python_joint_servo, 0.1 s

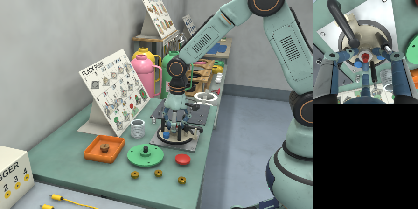R joints 1 15 114 0 40 -37, 415 -6 48, 1 0 -100, 81 59 1, 38, tips 0 -28 146, 23 13 146, -23 13 146. Torso joints 189. Base. Camera 222 915 568, 26 -87 -41, -96 -29 1
arm.servo_j([0.014, 0.258, 1.984, 0.004, 0.703, -0.642])
arm.gripper.move(0.038)
arm.move_thumb(0.000, -0.028, 0.146)
arm.move_index(0.023, 0.013, 0.146)
arm.move_middle(-0.023, 0.013, 0.146)
torso.move(0.189)
base.move(0.000, 0.000, 0.000)

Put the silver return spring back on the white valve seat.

arm.gripper.move(0.044)
arm.move_thumb(0.000, -0.030, 0.146)
arm.move_index(0.026, 0.015, 0.146)
arm.move_middle(-0.025, 0.015, 0.146)
